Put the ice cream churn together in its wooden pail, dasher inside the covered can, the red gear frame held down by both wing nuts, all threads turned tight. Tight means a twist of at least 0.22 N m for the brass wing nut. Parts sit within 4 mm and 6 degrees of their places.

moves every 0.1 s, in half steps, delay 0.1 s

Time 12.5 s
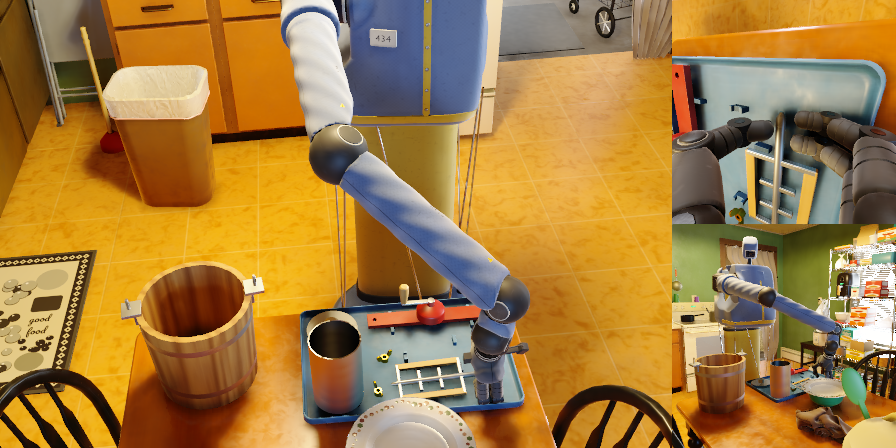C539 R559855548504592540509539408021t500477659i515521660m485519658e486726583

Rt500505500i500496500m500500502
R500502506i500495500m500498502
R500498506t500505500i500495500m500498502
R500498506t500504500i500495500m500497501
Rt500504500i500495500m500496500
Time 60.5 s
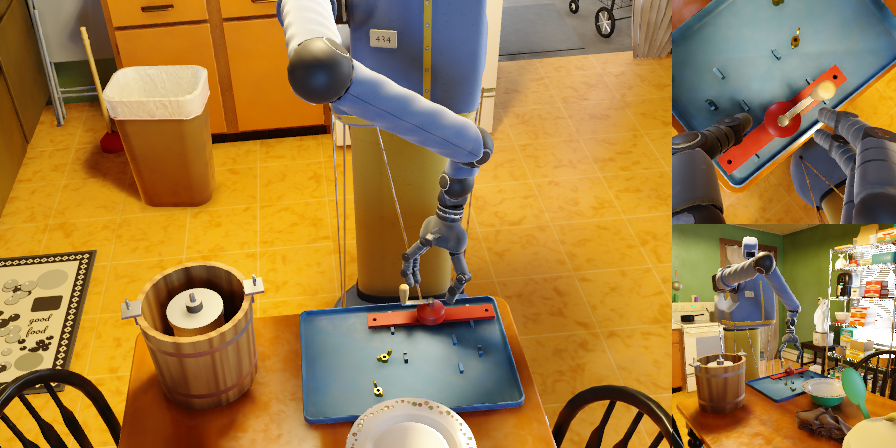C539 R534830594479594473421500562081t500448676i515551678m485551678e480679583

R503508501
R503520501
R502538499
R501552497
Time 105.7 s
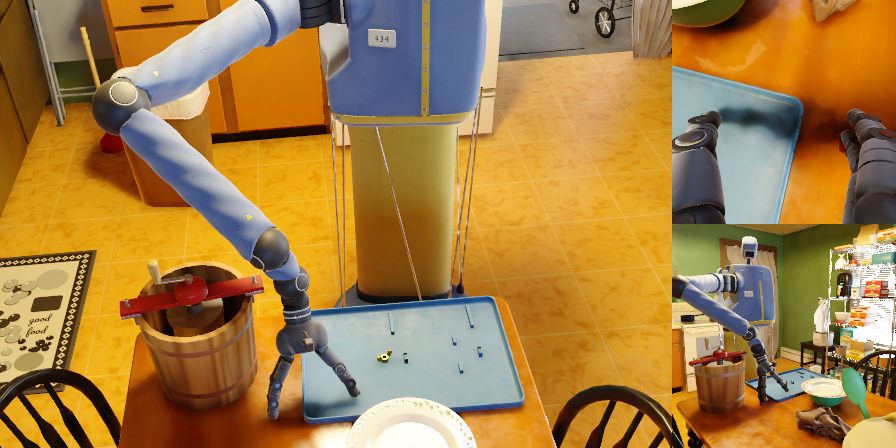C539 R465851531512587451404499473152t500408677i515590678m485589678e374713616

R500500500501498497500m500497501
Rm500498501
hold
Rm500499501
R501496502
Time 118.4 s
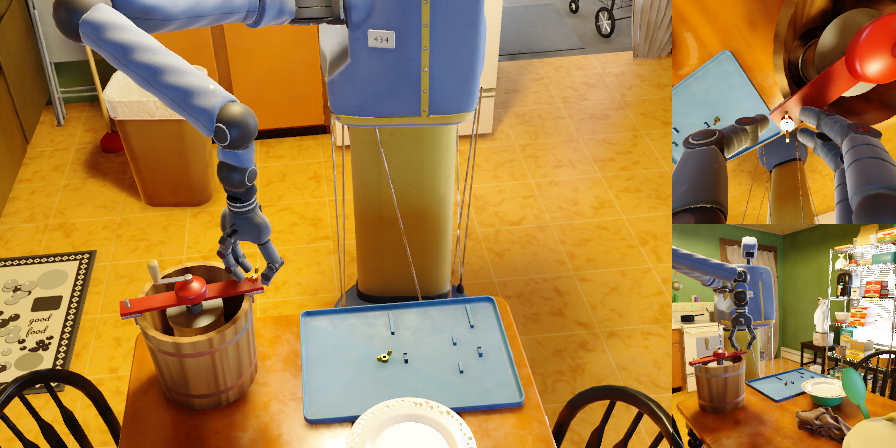C539 R437791567500600500413500550037t500469677i515529678m485529678e360669636

hold
R501496504
R500496504
R498496505
R497494508
R497492508
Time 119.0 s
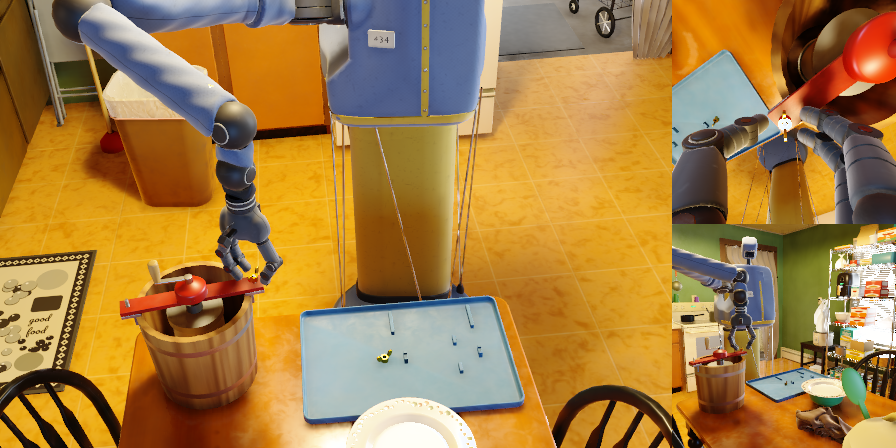C539 R436790568500600500413500550038t500469677i515529678m485529678e360669636

R492492507
R474494495
R456496487
R451496501
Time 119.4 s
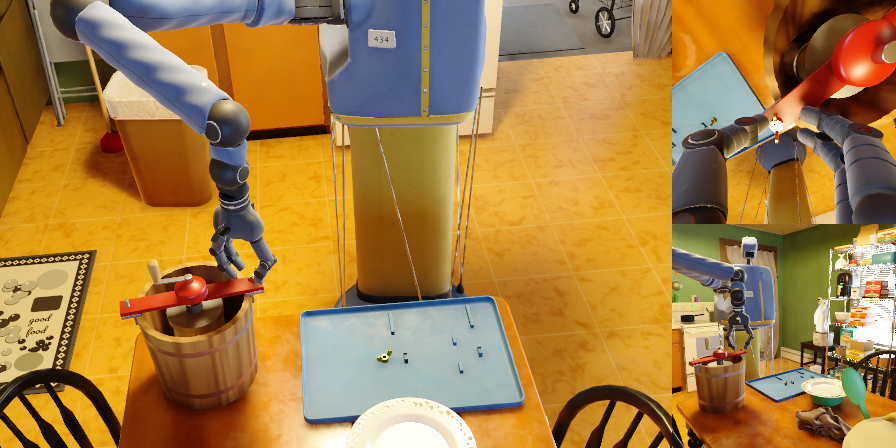C539 R432789567500600500413500550038t500469677i515529678m485529678e358669639

R456496525
R476496545e469506542
R502496555t500504499e481502529
R530498546e496500506
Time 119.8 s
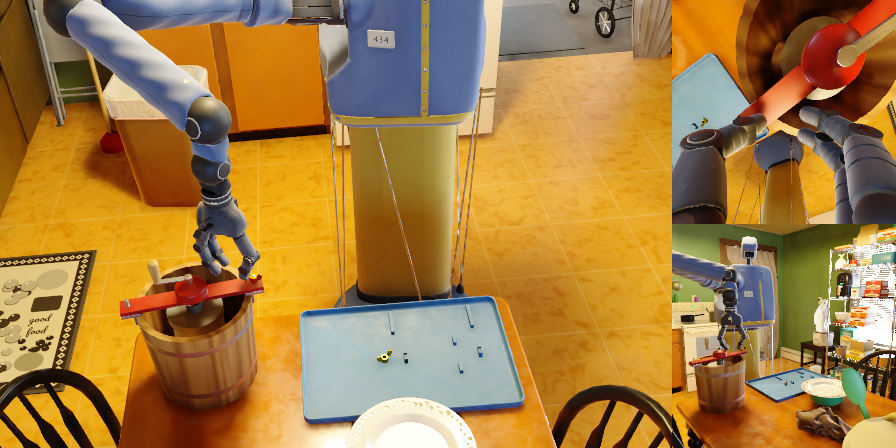C539 R424789573501600499414501550040t500467677i515529678m485529678e352671646

R551498528t500503499e511500483
R556498496e525496463
R546500470t500498500e531496456
R519500454e522500468
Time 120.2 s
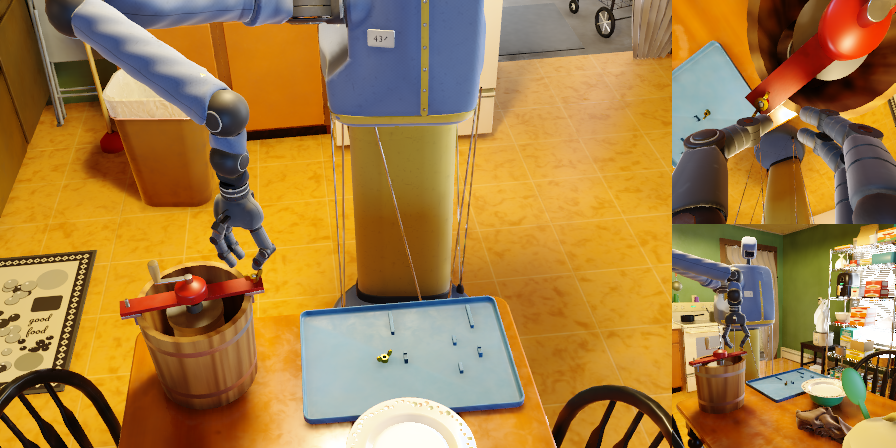C539 R433789576500600499413500550033t500473675i515529678m485529678e354670644

R496498455t500495501e513502482
R491496471t500495501
R496496491t500497501
R500496500
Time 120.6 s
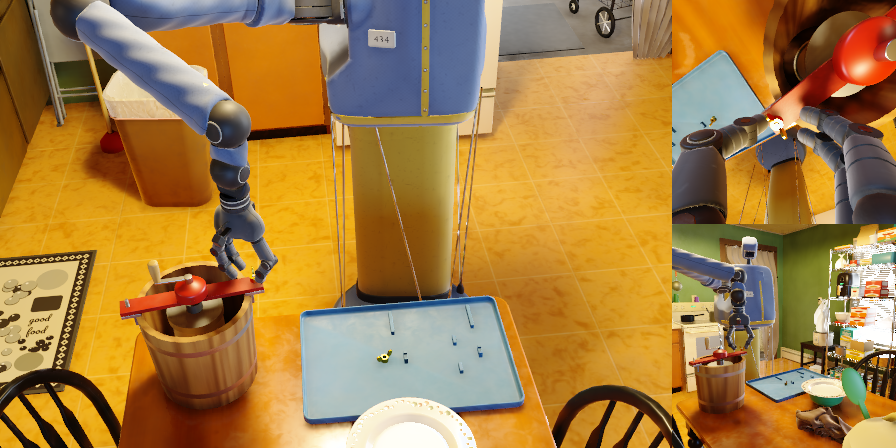C539 R433790568500600500413500550039t500468676i515529678m485529678e358669638

hold
R498496501
R479496495t500501500
R457496493t500502500
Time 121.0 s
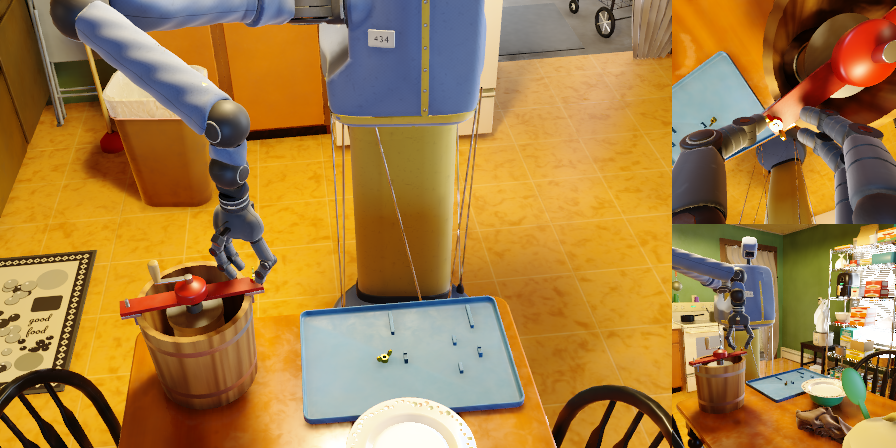C539 R432790568500600500413500550040t500467677i515529678m485529678e358669638

R453496511
R463498538t500503499
R490498553t500504499
R518498553t500505499e487502518
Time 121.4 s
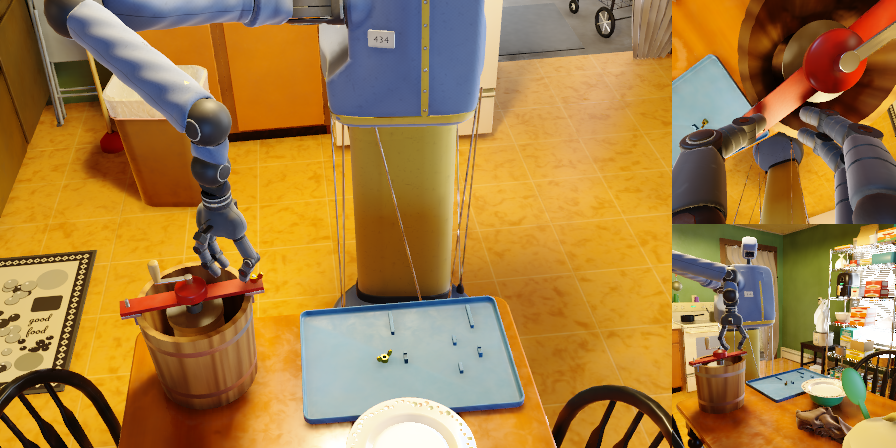C539 R423790572501600500413501550040t500466677i515529678m485529678e353671645

R543496535e504494494
R555498511t500502500e521494471
R551500483
R536500461t500497500
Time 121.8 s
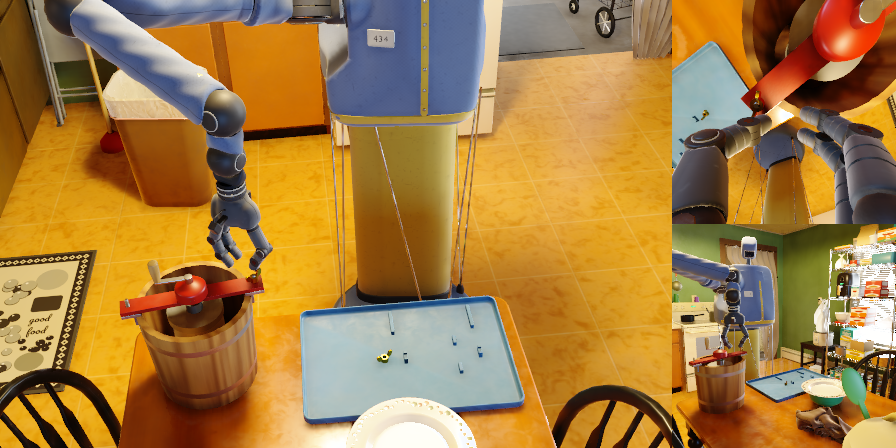C539 R432790577500600499413500550033t500474676i515529678m485529678e353670645

R507498450t500495501
R478496453t500494501
R458496473t500495501
R449498500
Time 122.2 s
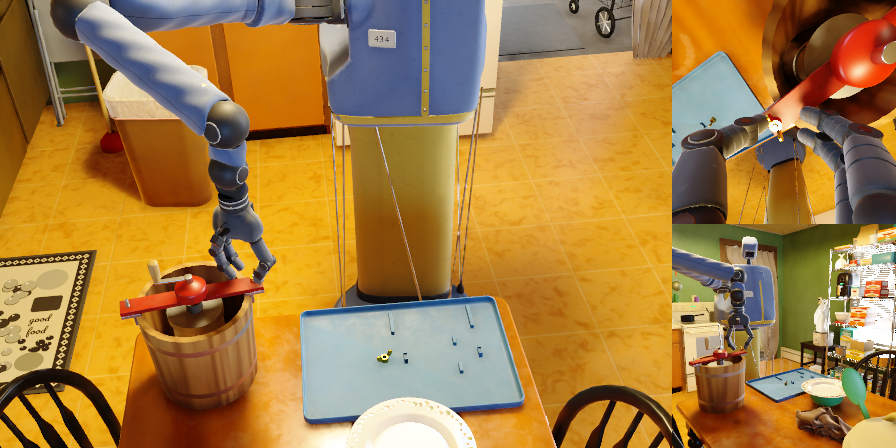C539 R431790567500600500413500550039t500468677i515529678m485529678e358669639

R457496529e469506542
R475496548t500502500e469502544
R505496552t500504499
R532498546t500505499
